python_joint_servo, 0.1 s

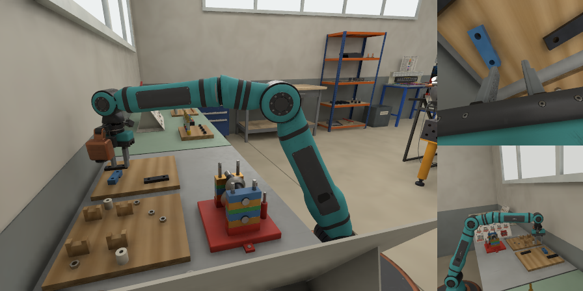R joints 19 21 73 0 85 -91, 830 -264 946, 0 1 -100, -95 30 0, 38. Base. Camera 667 551 1282, -23 -91 -34, -97 25 -1
arm.servo_j([0.332, 0.375, 1.281, 0.005, 1.484, -1.594])
arm.gripper.move(0.038)
base.move(0.000, 0.000, 0.000)

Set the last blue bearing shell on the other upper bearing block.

arm.servo_j([0.357, 0.446, 1.208, 0.006, 1.480, -1.724])
